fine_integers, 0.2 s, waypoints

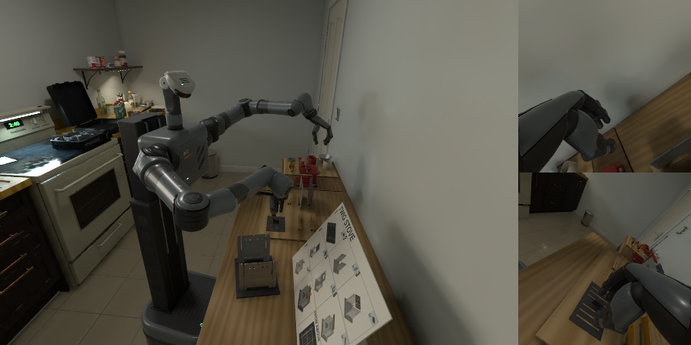R 481 18 90, -3 0 -100, -21 98 1, 28, tips 17 25 123, 26 69 125, 6 69 124, -15 70 121. L 633 373 321, 2 -2 -100, -98 -19 -2, 28, tips 17 -24 123, 25 -69 125, 6 -69 125, -15 -70 121. Camera 667 -893 710, -25 87 -42, 96 28 2
48057,1784,9028,3303,-30950,-60,2797,1721,2454,12310,2554,6913,12461,560,6888,12416,-1463,6972,12057,63274,37331,32072,24255,-19925,455,2789,1658,-2442,12344,2549,-6865,12465,560,-6899,12457,-1461,-6956,12086

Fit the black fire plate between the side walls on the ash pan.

48357,4661,7330,2922,-31264,-48,2792,1730,2534,12310,2534,6942,12459,560,6821,12414,-1490,6975,12054,63213,37306,32055,24251,-19923,458,2706,1667,-2512,12356,2564,-6869,12463,560,-6858,12456,-1488,-6959,12083
